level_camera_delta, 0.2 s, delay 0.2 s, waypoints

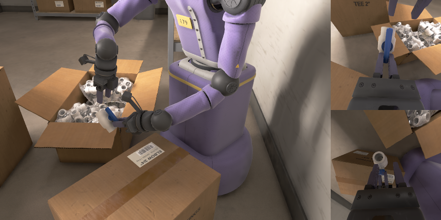R -208 442 740, -20 98 10, 44 0 90, 33. L -160 514 690, -83 35 43, 46 1 89, 11. Camera 913, 0 56 83, 100 0 0

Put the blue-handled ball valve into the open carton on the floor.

R517527468499503499500 L500500500500500500489
